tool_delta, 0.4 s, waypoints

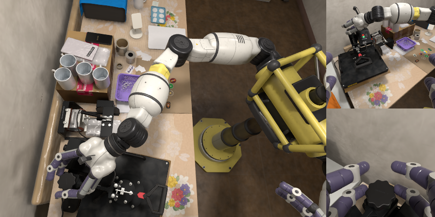R -247 858 6, -75 42 -50, -56 -1 83, 45, tips 29 -35 235, 29 35 234, -29 42 236, -29 -43 237. L 453 644 -113, -74 46 50, 58 6 81, 202, tips 29 117 235, 29 -117 234, -29 -117 234, -29 117 234. Camera 1245, 15 92 36, 99 -16 0

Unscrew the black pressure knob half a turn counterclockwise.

R497497500534499485501t500500500i500500500m500478494r500525491 L500500500500500500500
